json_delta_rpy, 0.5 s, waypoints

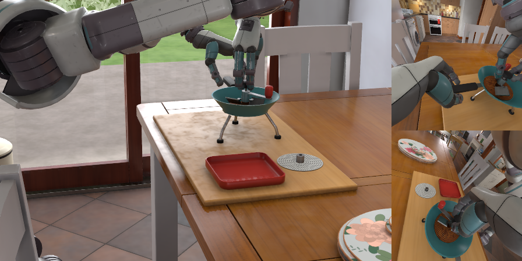R 670 -263 946, 0 1 -100, -84 -54 -1, 20, tips 20 39 152, 34 76 154, 9 82 155. L 743 -100 901, -25 -56 -79, -91 41 0, 30, tips 21 -33 153, 30 -83 155, 6 -83 154. Camera -465 -1500 1406, 58 74 -34, 79 -61 1

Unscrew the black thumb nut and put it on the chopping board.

{"right": {"position": {"x": 0.4, "y": 1.9, "z": 8.7}, "rotation": {"roll": -0.2, "pitch": -0.1, "yaw": -0.1}, "grip": 0.04, "thumb": {"thumb_x": 2.1, "thumb_y": 13.6, "thumb_z": -3.8}, "index": {"index_x": -1.2, "index_y": -5.0, "index_z": -2.0}, "middle": {"middle_x": -0.6, "middle_y": -10.2, "middle_z": -4.0}}, "left": {"position": {"x": -0.2, "y": 1.1, "z": 0.3}, "thumb": {"thumb_x": 0.2, "thumb_y": -0.7, "thumb_z": 0.0}, "index": {"index_x": 0.0, "index_y": -0.1, "index_z": 0.0}, "middle": {"middle_x": 0.0, "middle_y": 0.1, "middle_z": 0.0}}}
